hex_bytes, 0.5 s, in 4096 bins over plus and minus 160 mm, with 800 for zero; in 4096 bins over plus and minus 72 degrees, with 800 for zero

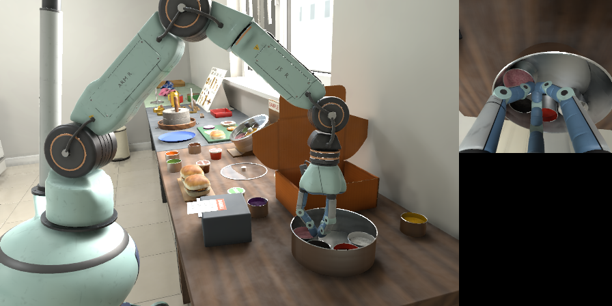R 174 399 668, -7 99 -14, 96 3 -28, 0, tips 0 -9 146, 5 2 145, -1 4 145. Base. Camera 444, -2 30 95, 100 5 0

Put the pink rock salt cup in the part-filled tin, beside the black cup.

8067EB816800800800F898007248628F7882887739892878800800800
